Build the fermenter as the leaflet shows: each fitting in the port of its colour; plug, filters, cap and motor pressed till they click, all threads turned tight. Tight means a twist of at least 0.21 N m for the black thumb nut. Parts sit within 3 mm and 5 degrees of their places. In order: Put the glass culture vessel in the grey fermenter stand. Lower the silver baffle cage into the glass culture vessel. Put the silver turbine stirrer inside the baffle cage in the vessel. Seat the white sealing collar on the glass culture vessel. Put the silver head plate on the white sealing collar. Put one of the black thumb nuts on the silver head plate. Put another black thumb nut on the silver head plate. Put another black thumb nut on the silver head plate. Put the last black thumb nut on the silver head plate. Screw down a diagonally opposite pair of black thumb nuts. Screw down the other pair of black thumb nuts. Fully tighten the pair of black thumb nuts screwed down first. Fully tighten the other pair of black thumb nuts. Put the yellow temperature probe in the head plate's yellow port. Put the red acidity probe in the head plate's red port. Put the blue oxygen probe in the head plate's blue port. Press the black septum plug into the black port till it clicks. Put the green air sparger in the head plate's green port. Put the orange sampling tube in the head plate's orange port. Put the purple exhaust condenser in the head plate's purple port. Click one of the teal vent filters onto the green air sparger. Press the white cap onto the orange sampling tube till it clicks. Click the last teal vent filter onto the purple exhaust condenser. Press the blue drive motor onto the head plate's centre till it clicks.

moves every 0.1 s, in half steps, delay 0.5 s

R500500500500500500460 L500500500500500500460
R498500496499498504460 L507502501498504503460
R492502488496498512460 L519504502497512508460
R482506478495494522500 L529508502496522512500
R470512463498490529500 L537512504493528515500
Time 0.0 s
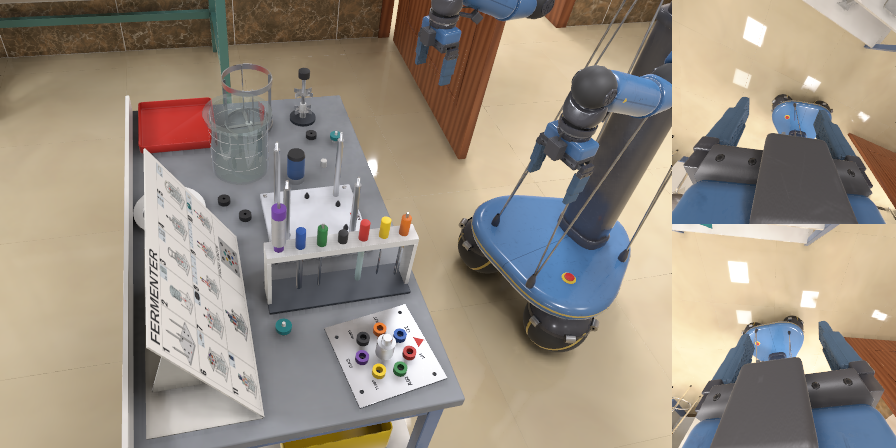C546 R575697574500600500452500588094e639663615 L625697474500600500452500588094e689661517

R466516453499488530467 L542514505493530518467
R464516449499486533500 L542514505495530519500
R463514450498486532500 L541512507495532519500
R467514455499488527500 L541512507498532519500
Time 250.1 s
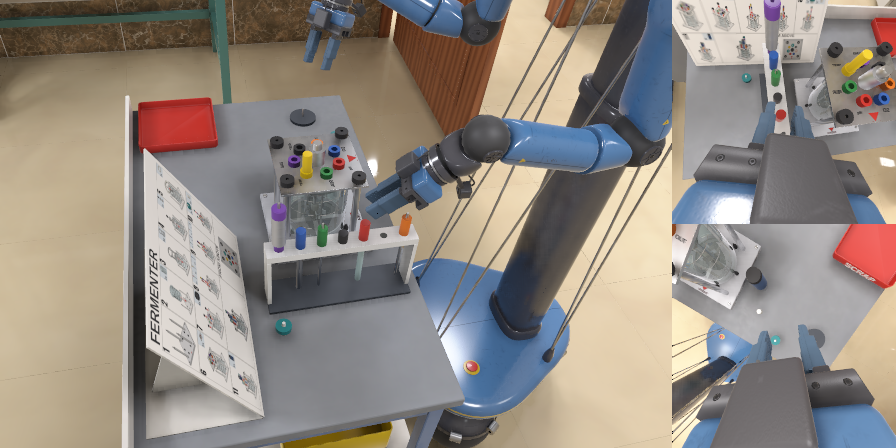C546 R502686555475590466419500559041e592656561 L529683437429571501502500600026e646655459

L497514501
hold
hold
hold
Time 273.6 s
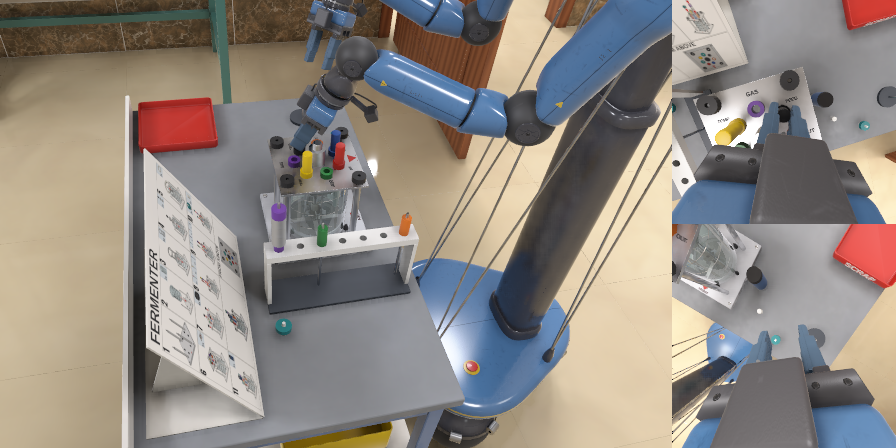C546 R503685555475590466419500559041e592656561 L495689487458590509522501597018e596649463

hold
hold
L502476501
L504454495
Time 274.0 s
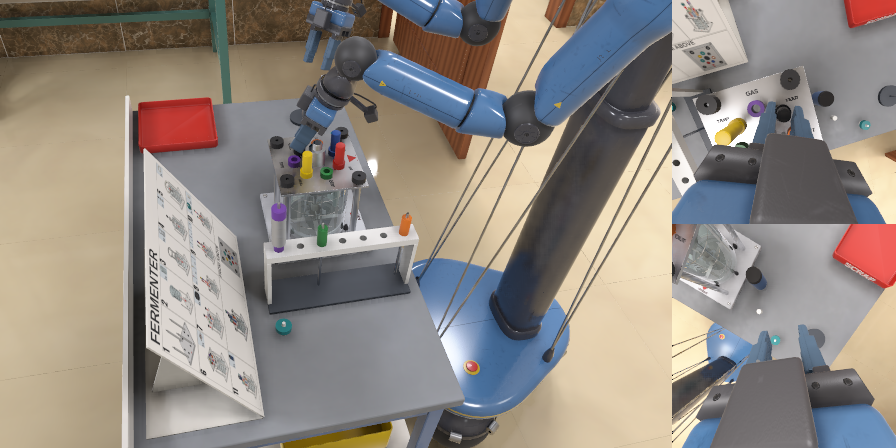C546 R502686555475590466419500559041e592656561 L495690486459591509522501597025e596650463

L507444484503502503500
L509446469503502508500
L516462444501502512500
L522480422502504514500
L523496409504506515500
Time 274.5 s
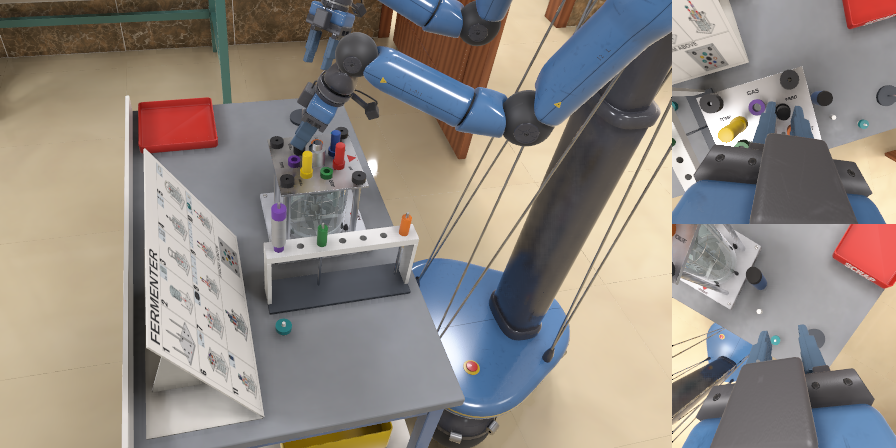C546 R502685555475590466419500559041e592656561 L496685486459591509522501597025e596649463

L522506407506504516500
L523514409504504515500
L523516409504504515500
L523516409504504515500
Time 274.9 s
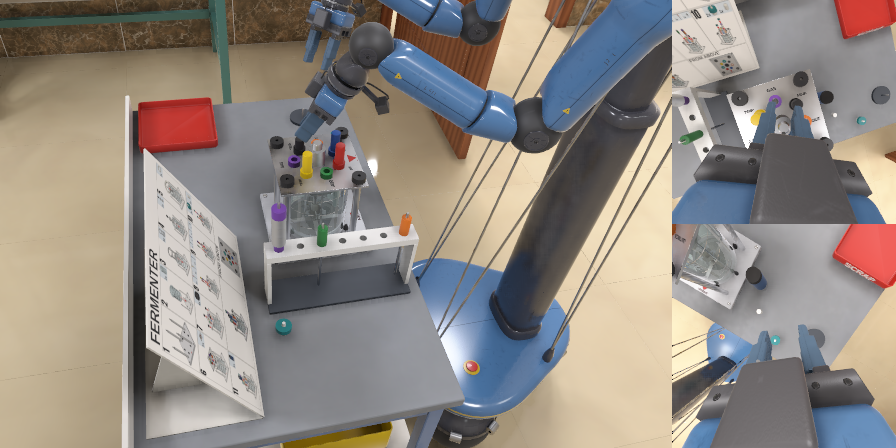C546 R502686555475590465419500559041e592656561 L499676475452587512525501597025e602652458

L522516411504504515500
L520516421504502515500
L518514431503502512500
L514510449503502508500
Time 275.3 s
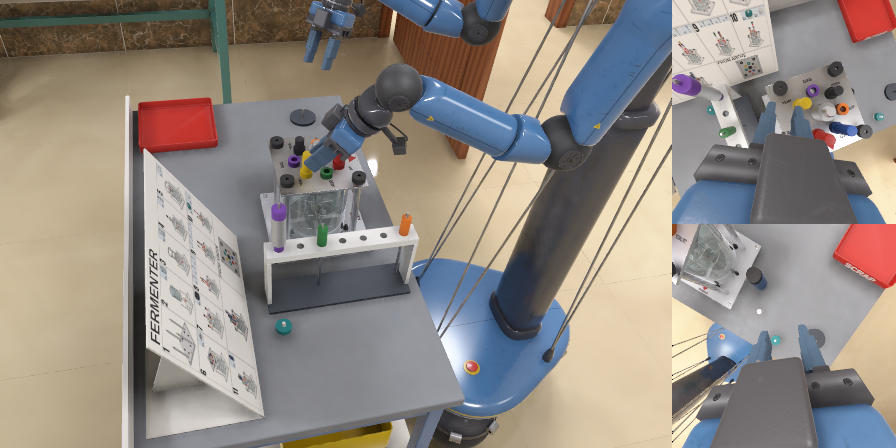C546 R502685555475590466419500559041e592656561 L504678454442580517528500596025e614655453

L509508465502502505500
L504504482
hold
hold
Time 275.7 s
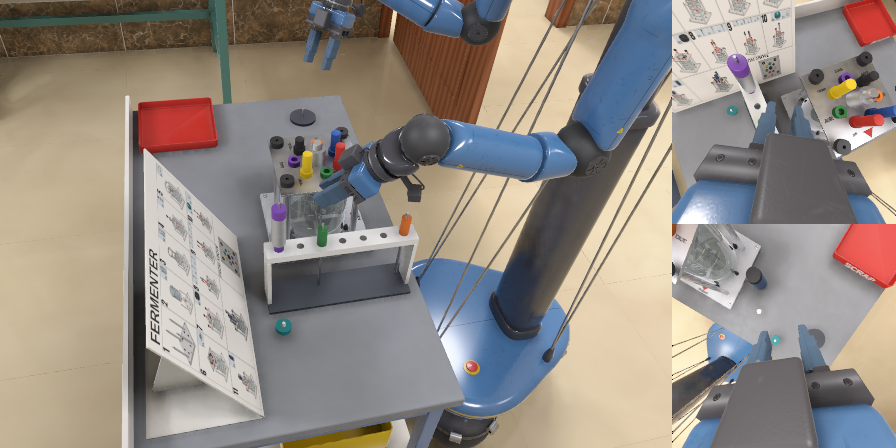C546 R502685555475590466419500559041e592656561 L508682438435573521531500595025e619656451

hold
L497522501499498502500
L492544503
L489556504498498499500
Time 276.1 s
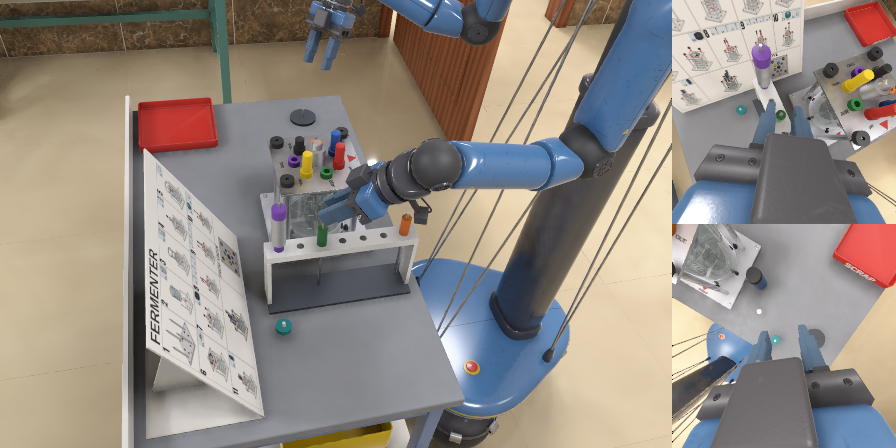C546 R502685555475590466419500559041e592656561 L510683431433571523532499595025e621656450

L488558503
L489546504
L495530502
L499514502
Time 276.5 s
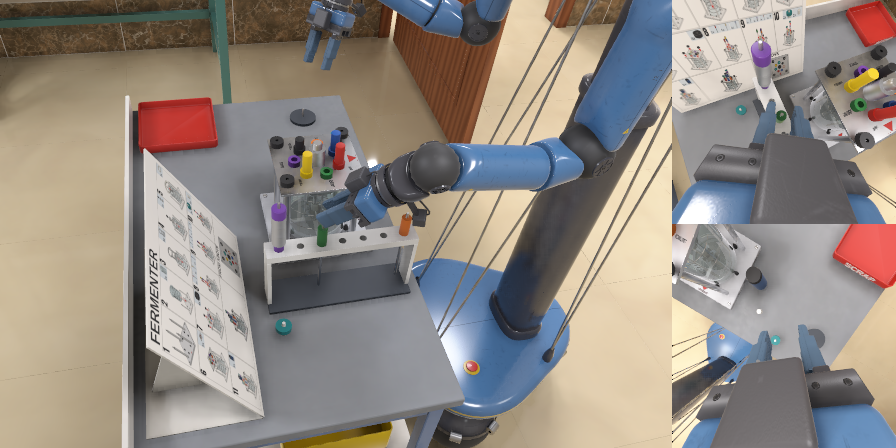C546 R502685555475590466419500559041e592656561 L509688432432570522531500595025e621656451

L500504500
hold
hold
L500498500500500500475
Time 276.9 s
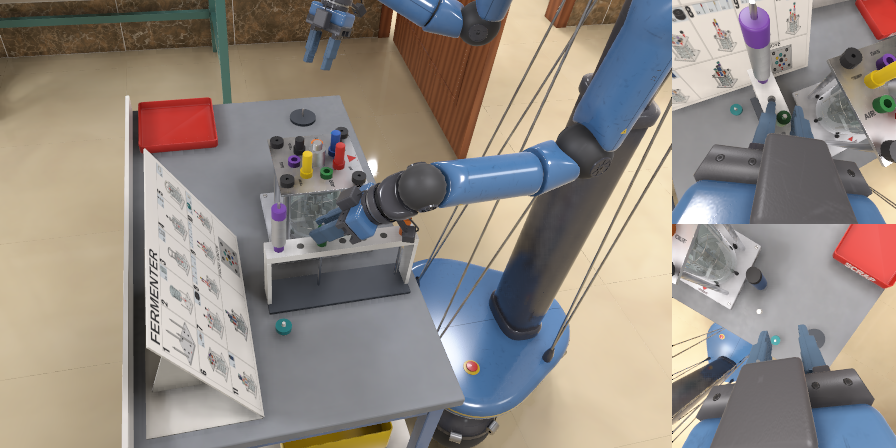C546 R502686555475591466419500559041e592656561 L506698433433571521531501595025e620656450

hold
hold
hold
hold
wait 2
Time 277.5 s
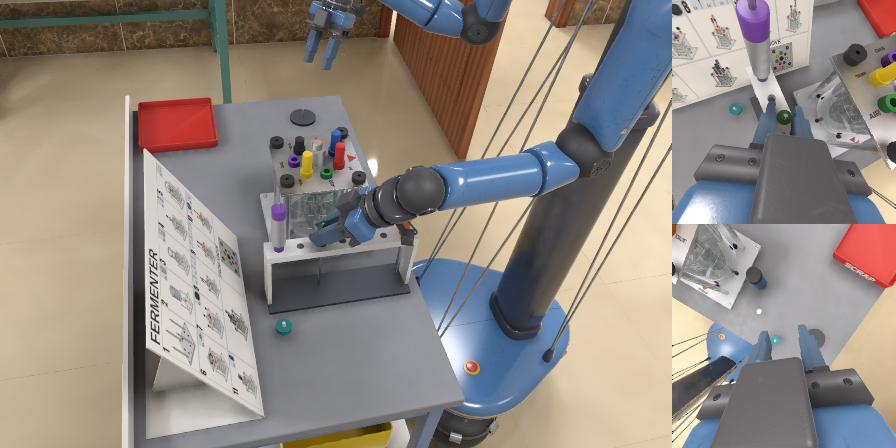C546 R502686555475590466419500559041e592656561 L506698433433571521531501595025e620656450

hold
L500474500
L500446500
L500420500
L500404500
L499396502
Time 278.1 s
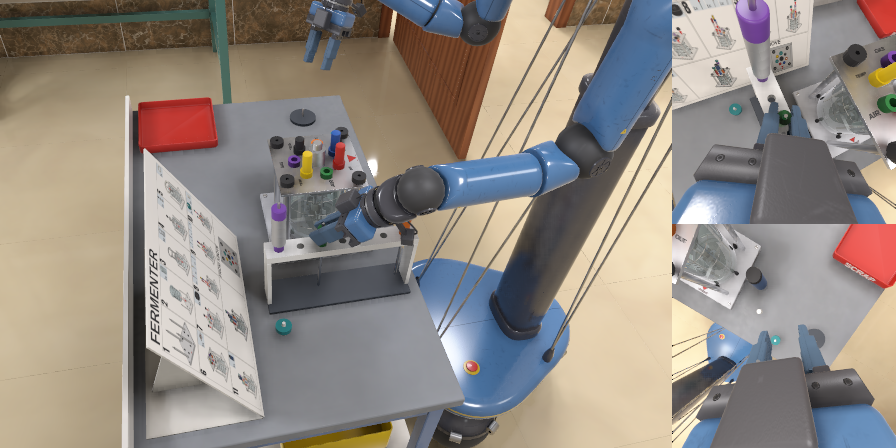C546 R502685555475590466419500559041e592656561 L506698433433571521531501595018e620656450

L499398502
L500408511502504501500
L499422526502506501500
L502438555500510500500
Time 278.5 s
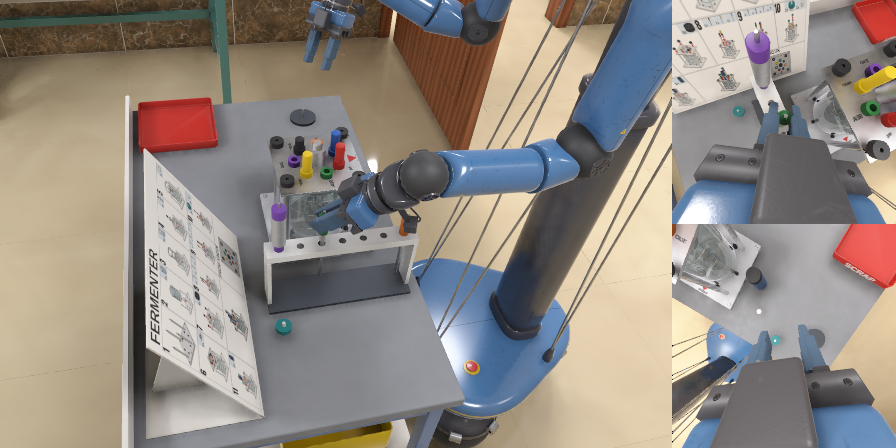C546 R502686555475590466419500559041e592656561 L506688433433571521530501595018e620656450

L503450582500514500500
L503460596500516500500
L503468600500516500500
L504480594500514500500
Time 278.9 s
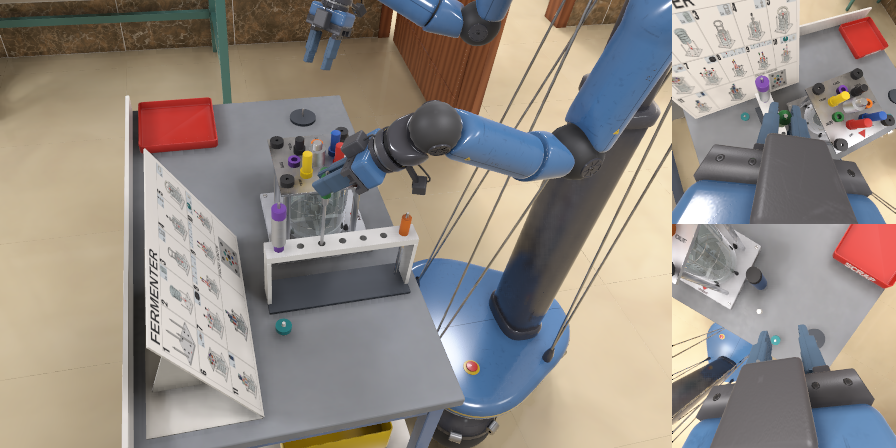C546 R502686555475590466419500559041e592656561 L507664434433571522532500595018e613655448

L503492582500512500500
L503500563502510501500
L502504540502506501500
L502502521500504500500
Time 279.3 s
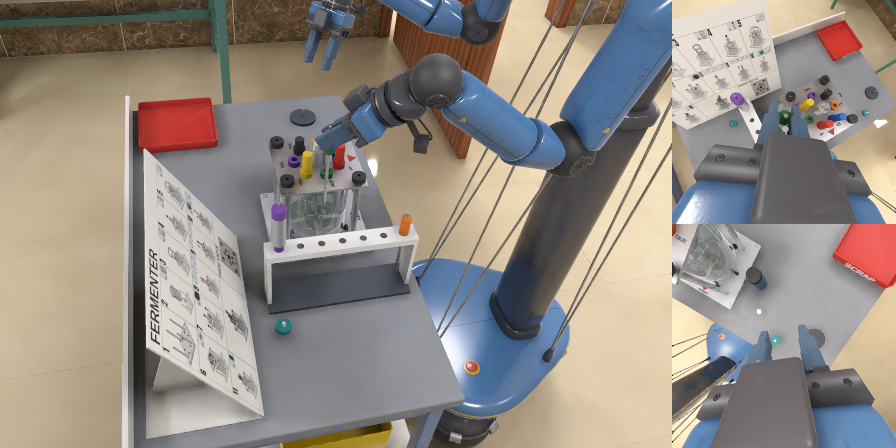C546 R502686555475591466419500559041e592656561 L507654452436571529541501591018e611654451

hold
hold
hold
L500520500
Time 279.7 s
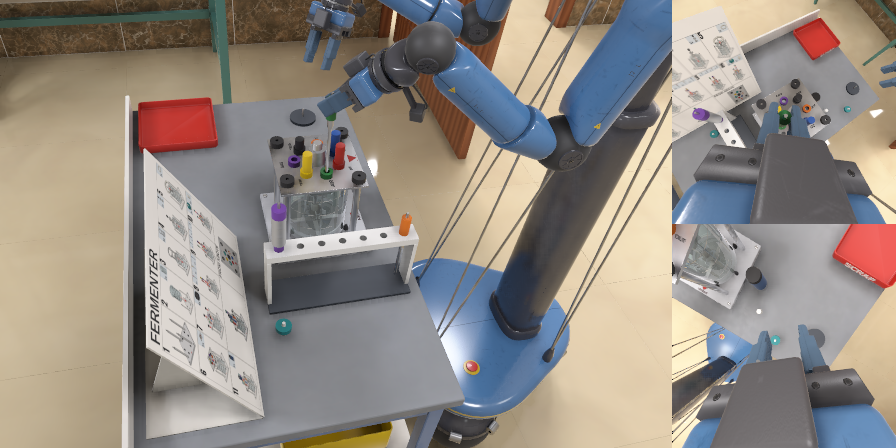C546 R502686555475590466419500559041e592656561 L508652469438571534548501587018e611654453

L500542500
L502560501
L503572499
L501574498
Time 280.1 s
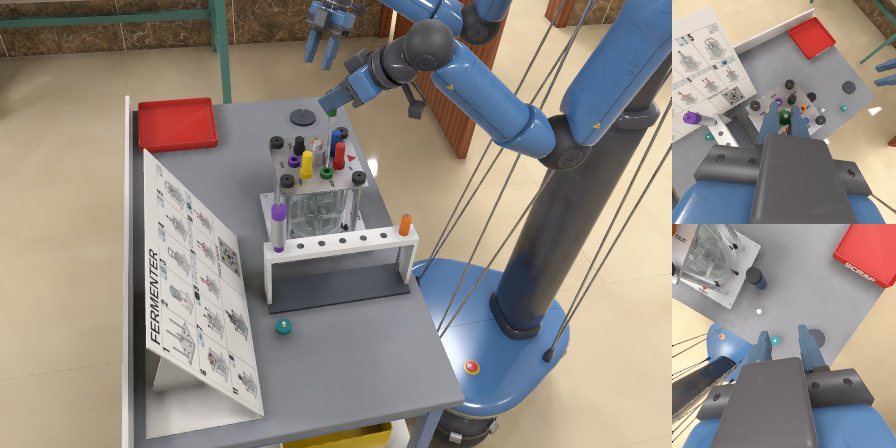C546 R502686555475590466419500559041e592656561 L508653470438571534550501587018e611654454

L501572498
L501566498
L500556500
L502546501
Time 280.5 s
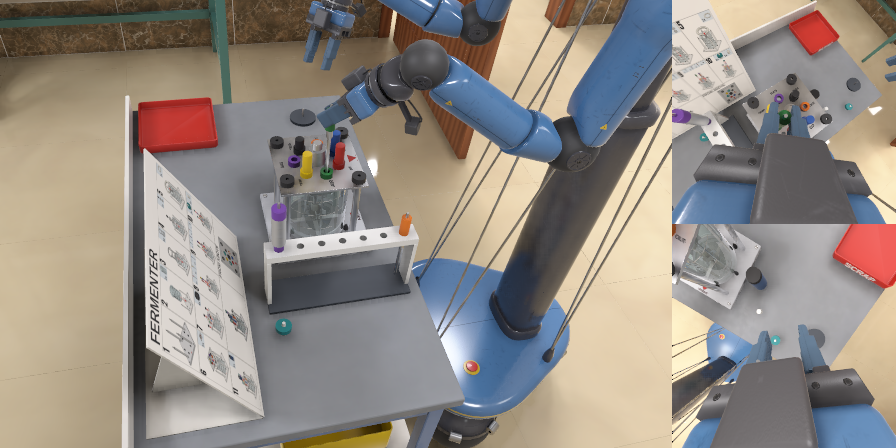C546 R502686555475590466419500559041e592656561 L508665470439571535550501587018e617656454

L502536501
L500526500
L500518500
L503510499
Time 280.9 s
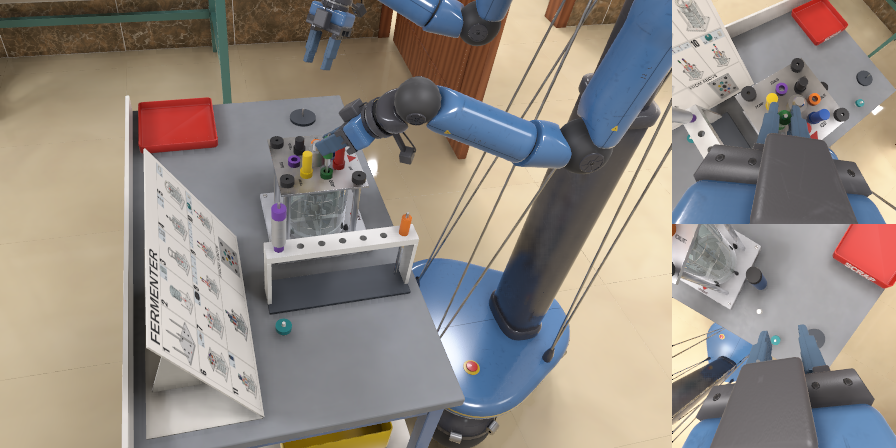C546 R502686555475590466419500559041e592656561 L508680470438571534550501587018e622656454

hold
hold
L500502500500500500510
L500502500500500500507
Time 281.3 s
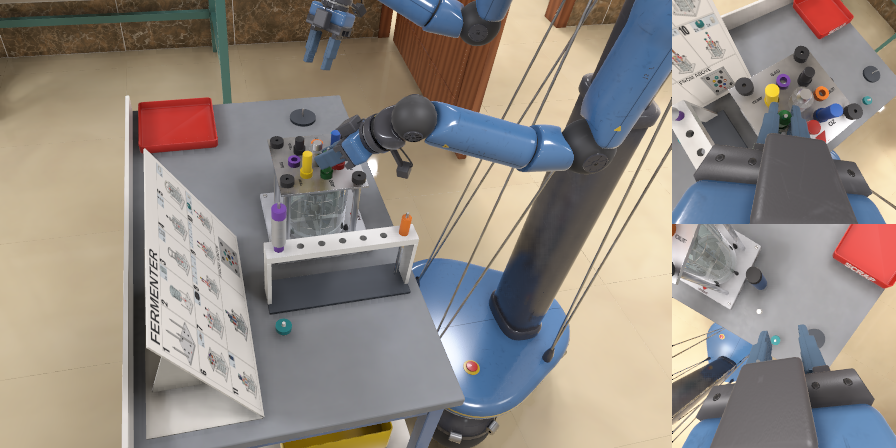C546 R502685555475590466419500559041e592656561 L508686470438571534550501587018e623656454

hold
hold
hold
hold
hold
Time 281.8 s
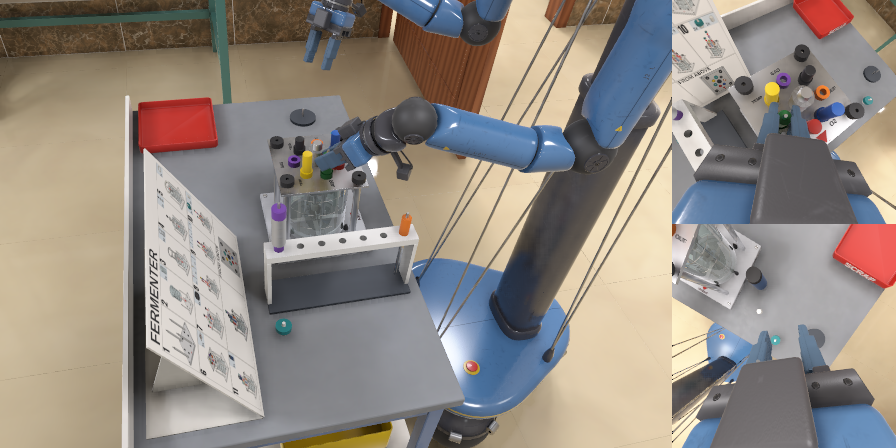C546 R502685555475590466419500559041e592656561 L508686470438570535549501587018e623656454

hold
L506478496
L512456492500498500500
L524454485500494500500
L537462475500488500500
L555478461500482500500
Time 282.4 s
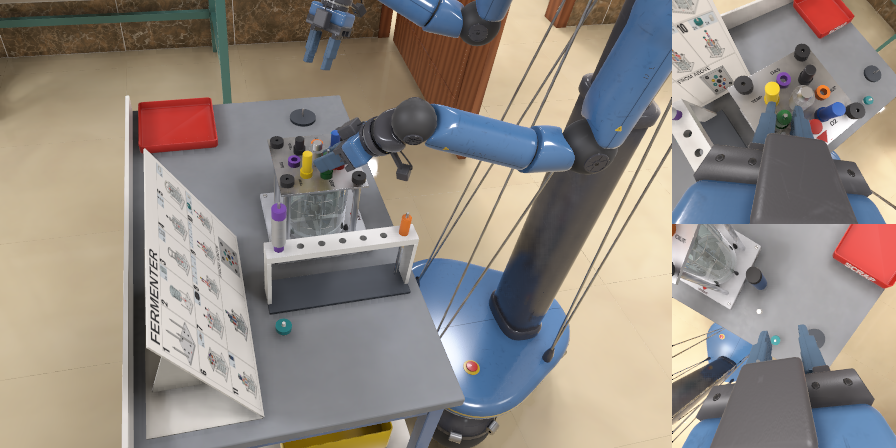C546 R502686555475590466419500559041e592656561 L508687470438571534549501587025e623656454

L571498449500478500500
L577508445502476501500
L577512445500476500500
L577516445500476500500
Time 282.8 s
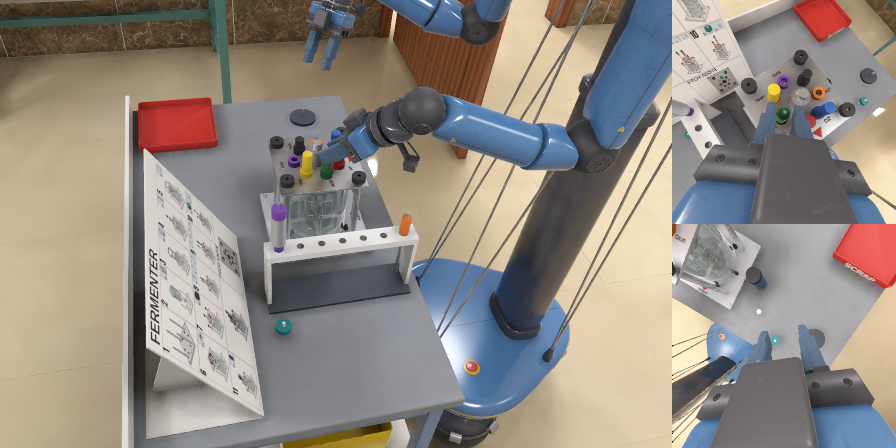C546 R502686555475590466419500559041e592656561 L512679468437571532546501589025e628656454

L575518446500478500500
L568516451500480500500
L558512458500482500500
L543510469500486500500
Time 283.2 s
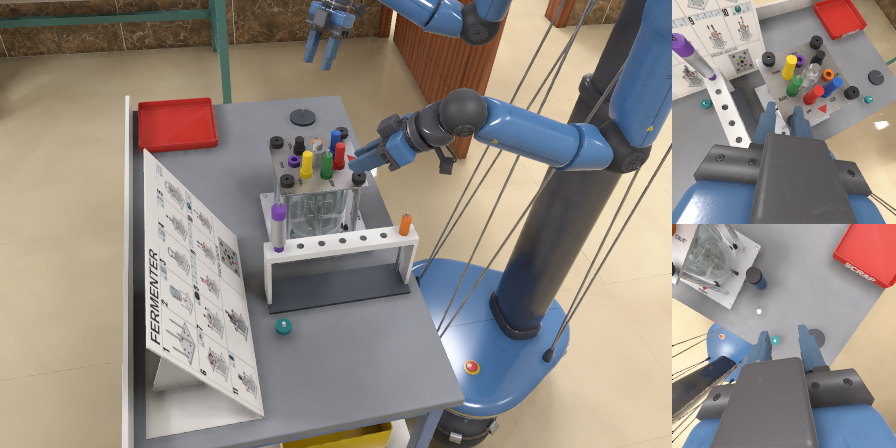C546 R502685555475590466419500559041e592656561 L527678456432570522531500595025e646655457

L529508478500490500500
L514504489
L504502495
hold
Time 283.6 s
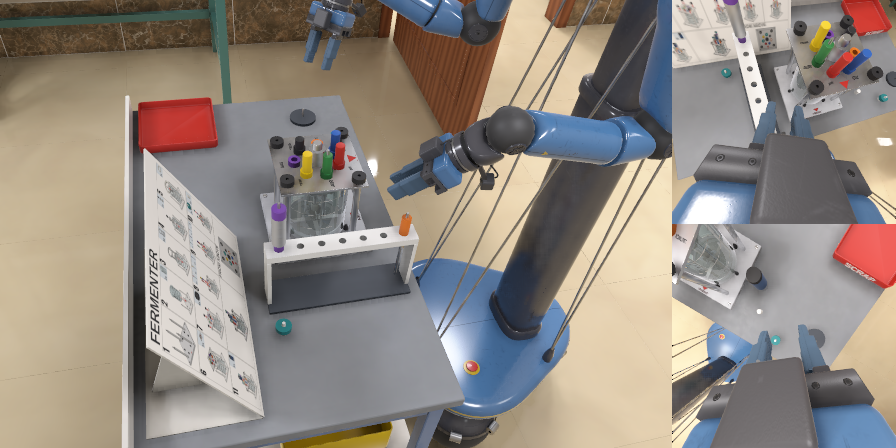C546 R502685555475590466419500559041e592656561 L542681446430570512517500599025e658652463

hold
L495522502501498498500
L490544502499498497500
L488554501
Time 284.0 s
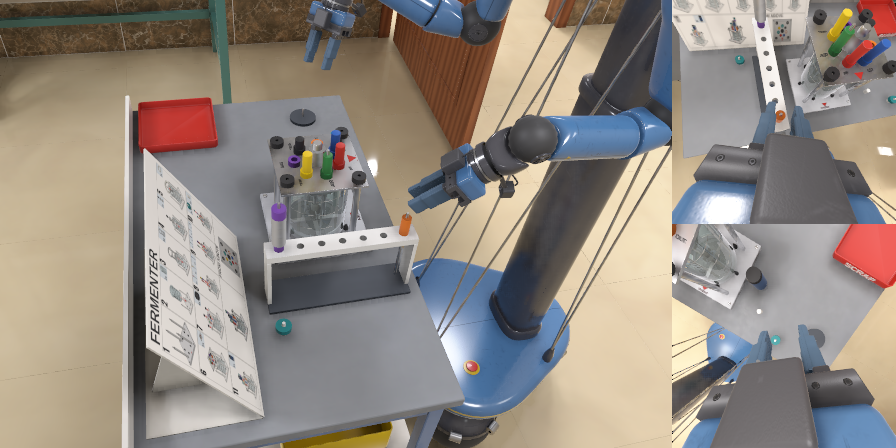C546 R502685555475590466419500559041e592656561 L549683441429570507509500600025e663649469

L488556501
L489546500
L493530501
L497514501
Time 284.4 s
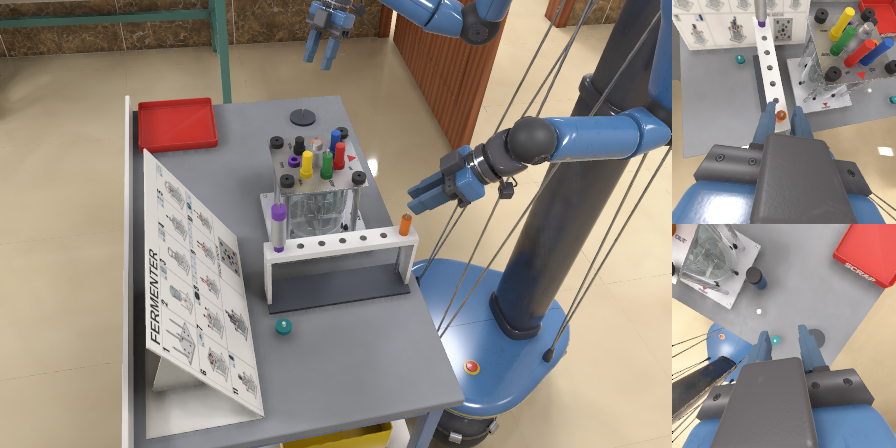C546 R502685555475590466419500559041e592656561 L548685441430571506509500600025e663649468

hold
hold
L500498500500500500475
hold
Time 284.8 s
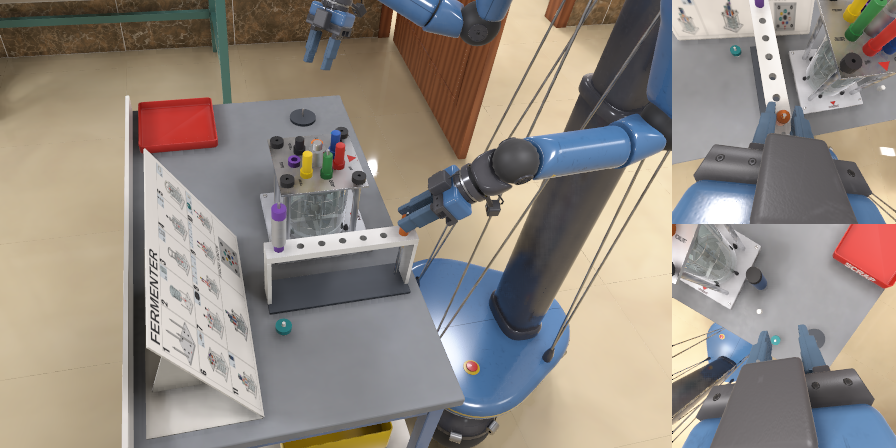C546 R502686555475590466419500559041e592656561 L546697441430571506509500600025e661650466

hold
hold
hold
hold
hold
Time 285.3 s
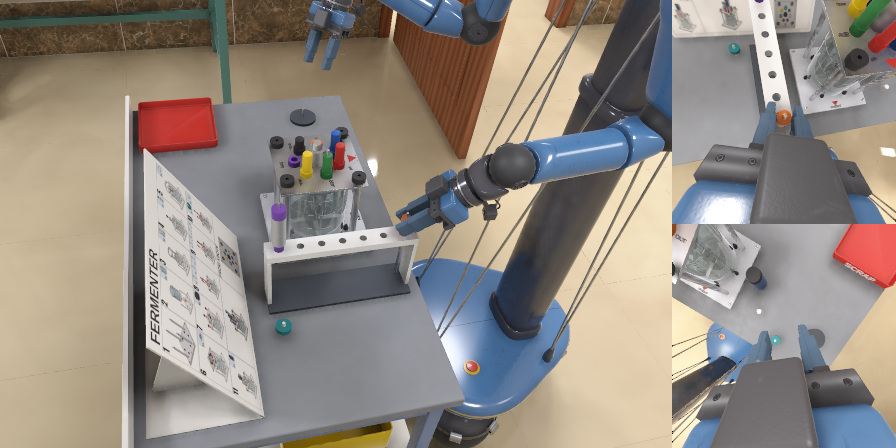C546 R502685555475590466419500559041e592656561 L545698442430571506508500600025e661650466

hold
L500472500
L500442500
L502420501
L500402500
L500394500
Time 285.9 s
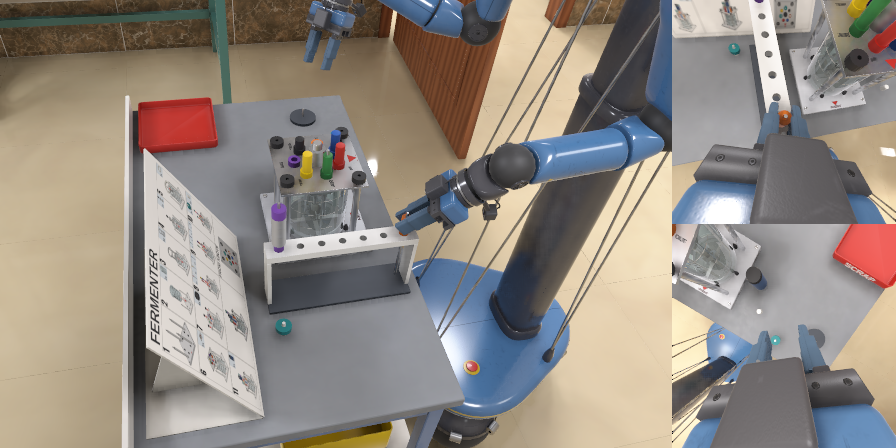C546 R502685555475590466419500559041e592656561 L545698442430571506509500600017e661650466

L497396501
L488406512500504500500
L475418526500508500500
L457432547500510500500
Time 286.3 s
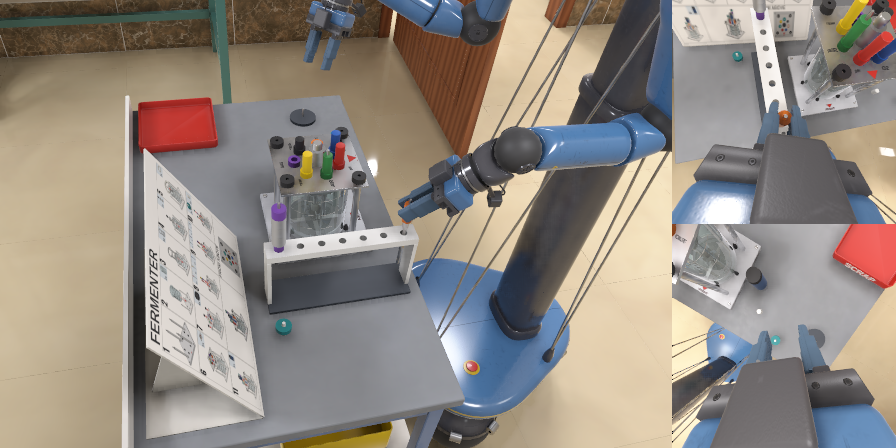C546 R502686555475590466419500559041e592656561 L545684442430571506508500600017e661650466

L445440565502512501500
L437448573502514501500
L435454576500514500500
L435456576500514500500
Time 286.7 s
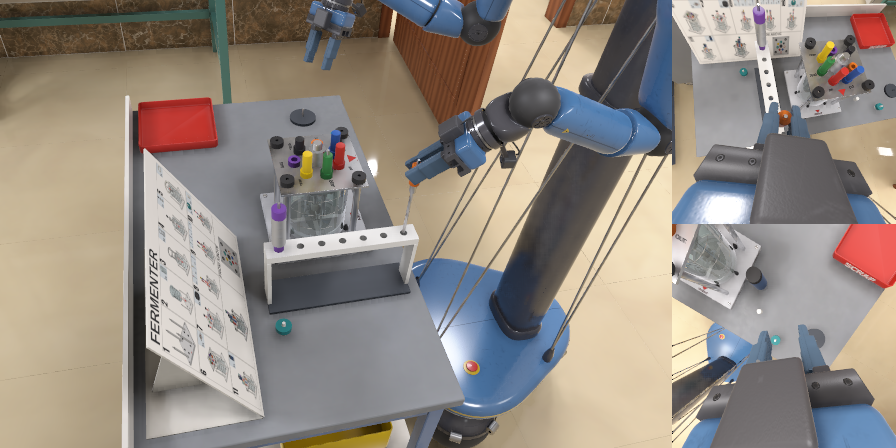C546 R502685555475590466419500559041e592656561 L544663443430571507510501599017e653653461

L435458576500514500500
L434464578500514500500
L434472580500514500500
L434486578502514501500
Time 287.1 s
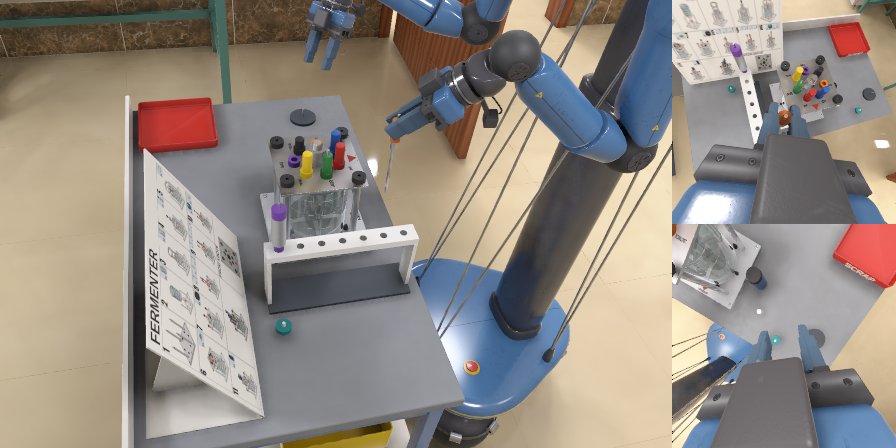C546 R502685555475591466419500559041e592656561 L531650457431571513519500598017e633656455

L439504573502514501500
L450530559500512500500
L466550542500510500500
L481552522500508500500
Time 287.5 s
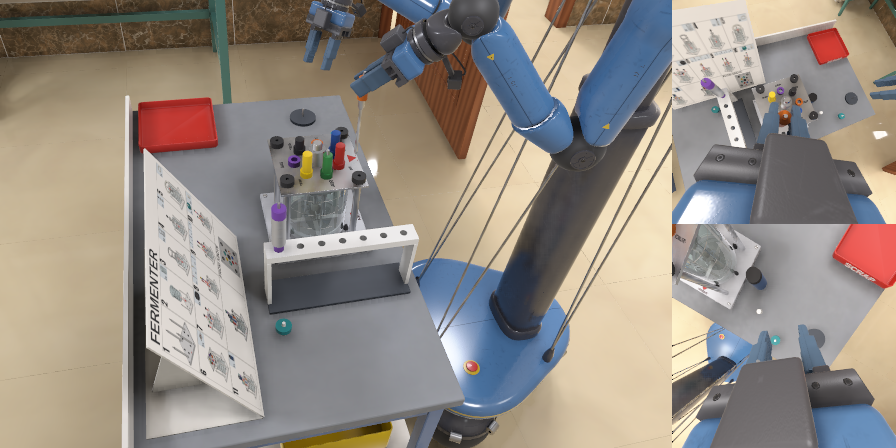C546 R502686555475591466419500559041e592656561 L517642475433571520529501596017e611654457

L493542510500506500500
L499524502
hold
hold
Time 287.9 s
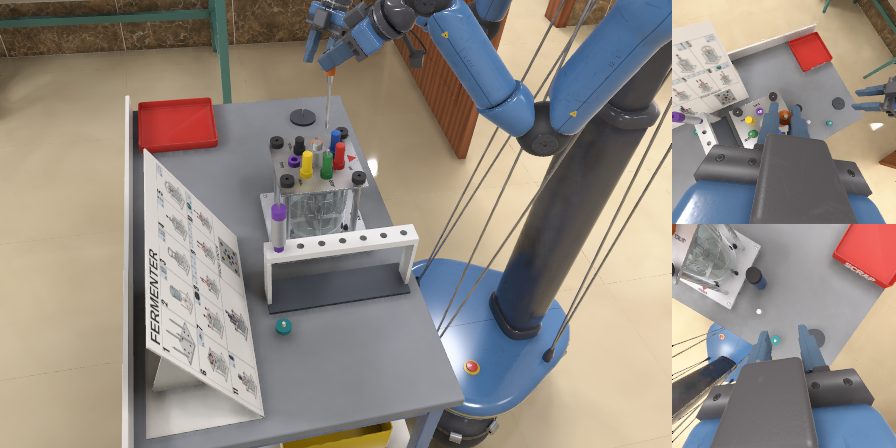C546 R502686555475591466419500559041e592656561 L505644488435572526537500593017e604652460

hold
L500518500
L500540500
L500560500
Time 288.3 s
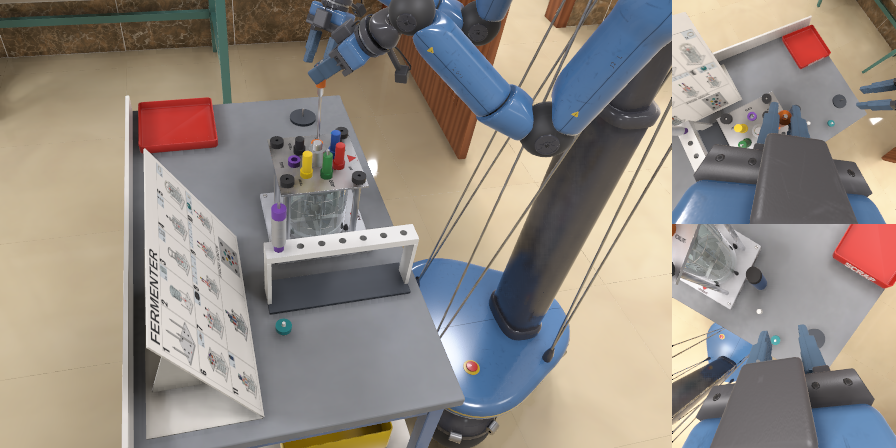C546 R502685555475591466419500559041e592656561 L502652492436572528541500591017e605653460

L502572501
L503576499501500503500
L503574499
L501564498
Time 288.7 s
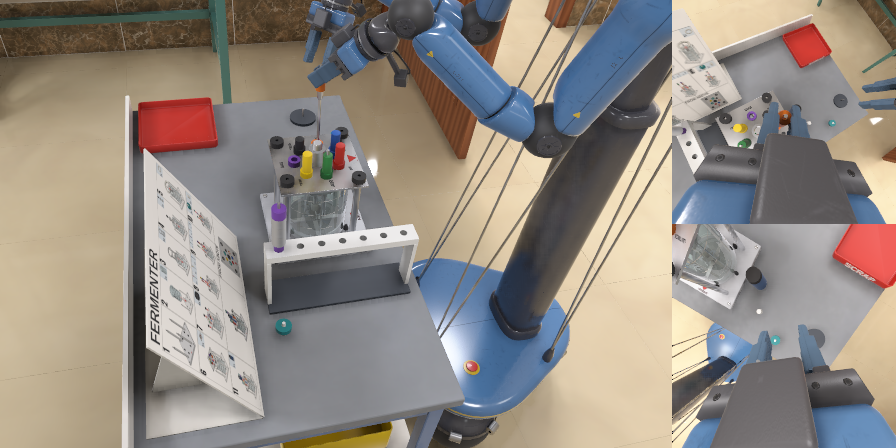C546 R502686555475590466419500559041e592656561 L502656492437572528541500591017e606653460

L500554500
L500546500
L503538499
L503526499
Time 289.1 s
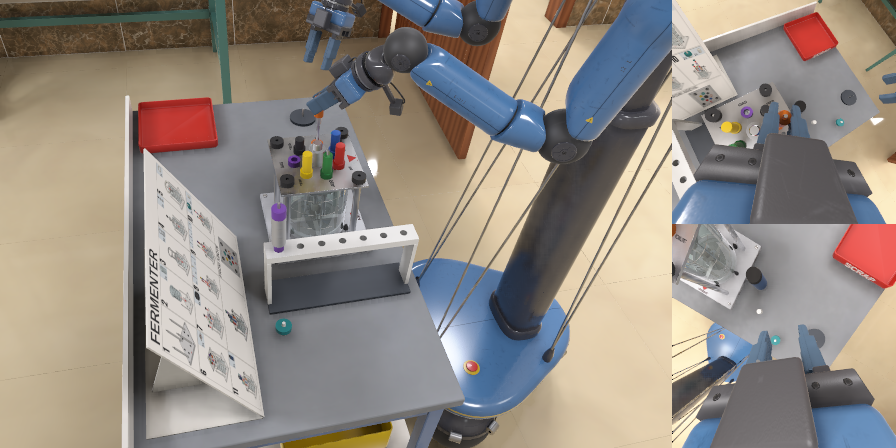C546 R502685555475590466419500559041e592656561 L502674492436571529541500591017e614655458

L500516500
L500508500
hold
hold
